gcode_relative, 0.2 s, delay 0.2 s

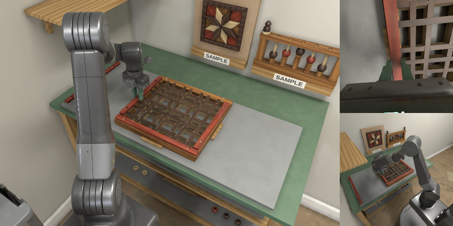R 536 223 887, 0 0 -100, 0 -100 0, 21. Base. Camera -165 -384 1661, 61 39 -69, 53 -85 -1

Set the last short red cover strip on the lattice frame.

G91 G1 X0.0 Y0.0 Z-4.4 A0.1 B0.3 C0.0 S0.1
